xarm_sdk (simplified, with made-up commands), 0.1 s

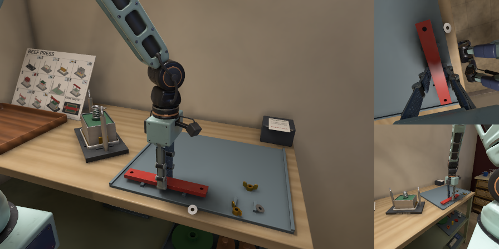R 354 -232 44, 1 0 -100, -99 12 -1, 33. Base. Camera -173 -371 440, 90 15 -40, 18 -98 5
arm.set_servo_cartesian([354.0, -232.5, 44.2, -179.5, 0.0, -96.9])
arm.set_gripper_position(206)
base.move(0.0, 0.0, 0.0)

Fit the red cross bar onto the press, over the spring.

arm.set_servo_cartesian([364.6, -220.3, 73.7, -179.5, -0.1, -99.4])
arm.set_gripper_position(157)
base.move(-0.2, -0.1, 0.0)
